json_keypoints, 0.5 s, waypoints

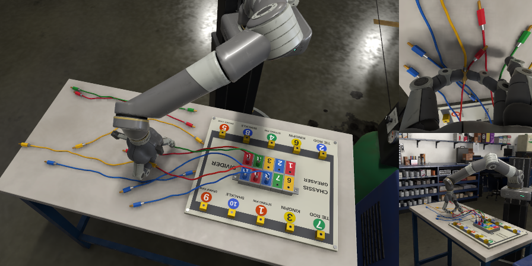R 407 -461 39, -5 5 -100, -80 59 7, 5, tips 0 -16 158, 30 95 176, 0 12 161, -30 95 176. Base. Camera 910 -408 919, -55 12 -83, 22 97 0
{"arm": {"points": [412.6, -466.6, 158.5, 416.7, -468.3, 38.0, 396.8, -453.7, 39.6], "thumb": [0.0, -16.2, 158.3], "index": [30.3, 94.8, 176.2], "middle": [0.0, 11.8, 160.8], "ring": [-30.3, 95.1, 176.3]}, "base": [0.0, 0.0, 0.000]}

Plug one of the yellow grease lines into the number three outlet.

{"arm": {"points": [412.7, -466.6, 162.3, 414.8, -466.9, 41.9, 398.8, -455.1, 43.2], "thumb": [0.0, -8.8, 154.2], "index": [30.3, 95.7, 175.8], "middle": [0.0, -0.7, 153.7], "ring": [-30.3, 94.6, 176.5]}}
